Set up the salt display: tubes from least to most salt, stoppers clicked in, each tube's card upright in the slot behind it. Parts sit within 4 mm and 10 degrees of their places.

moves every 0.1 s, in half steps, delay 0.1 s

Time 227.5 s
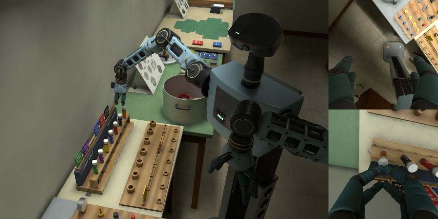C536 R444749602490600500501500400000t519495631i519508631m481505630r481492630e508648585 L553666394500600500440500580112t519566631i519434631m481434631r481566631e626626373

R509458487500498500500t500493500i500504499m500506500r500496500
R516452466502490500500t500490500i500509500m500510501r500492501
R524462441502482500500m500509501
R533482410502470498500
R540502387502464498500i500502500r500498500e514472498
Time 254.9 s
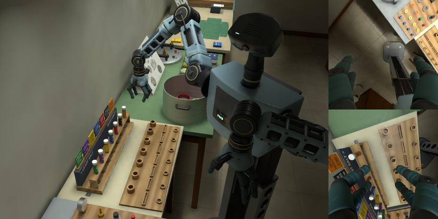C536 R473727586500600500590500455049t519467631i519532631m481533631r481467631e528618580 L553666394500600500440500580112t519566631i519434631m481434631r481566631e626626373

hold
hold
hold
hold
hold
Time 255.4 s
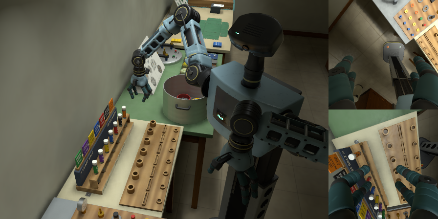C536 R473727586500600500590500455049t519467631i519532631m481533631r481467631e528618580 L553666394500600500440500580112t519566631i519434631m481434631r481566631e626626373

done
